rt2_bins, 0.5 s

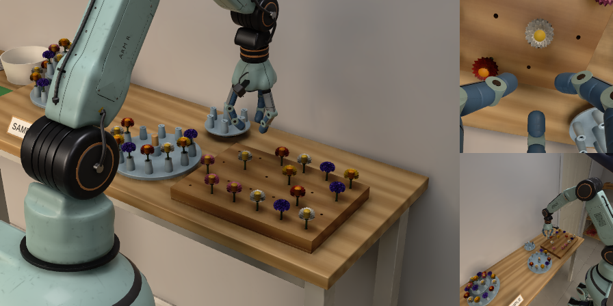R 476 -16 972, 1 0 -100, 26 96 1, 40, tips 0 -28 146, 24 14 147, -24 14 147. Base. Camera -748 -852 1713, 70 52 -48, 59 -81 -1

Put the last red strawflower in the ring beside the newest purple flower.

0 141 83 117 127 130 130 183 128 128 128 128 128 128 128 128 128 128 128 128
